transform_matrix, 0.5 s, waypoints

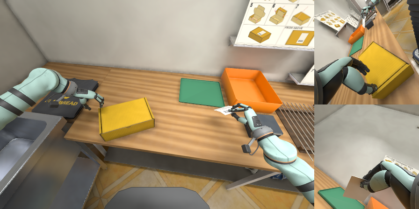R 441 -320 1008, 76 33 -56, 59 -1 81, 0, tips 12 34 104, 18 41 105, 3 46 104. L 487 293 981, 0 0 -100, -36 93 0, 37, tips 13 -15 105, 17 -64 106, 3 -65 106. Base. Head 0 45. Camera 106 0 1432, 66 0 -75, 0 -100 0
right matrix: -0.264 0.593 0.761 0.441 0.942 -0.009 0.334 -0.320 0.205 0.805 -0.556 1.008; gripper: 0.000; thumb: 0.012 0.034 0.104; index: 0.018 0.041 0.105; middle: 0.003 0.046 0.104
left matrix: -0.932 -0.363 0.003 0.487 -0.363 0.932 -0.002 0.293 -0.002 -0.002 -1.000 0.981; gripper: 0.037; thumb: 0.013 -0.015 0.105; index: 0.017 -0.064 0.106; middle: 0.003 -0.065 0.106
base: 0.000 0.000 0.000
head: 0.001 0.785

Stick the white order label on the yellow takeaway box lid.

right matrix: -0.274 0.595 0.756 0.463 0.940 -0.001 0.342 -0.178 0.205 0.804 -0.559 1.011; thumb: 0.014 0.047 0.099; index: 0.017 0.036 0.102; middle: 0.003 0.044 0.103
left matrix: -0.932 -0.363 0.002 0.487 -0.363 0.932 -0.002 0.293 -0.002 -0.003 -1.000 0.981; gripper: 0.038; thumb: 0.013 -0.014 0.105; index: 0.018 -0.064 0.106
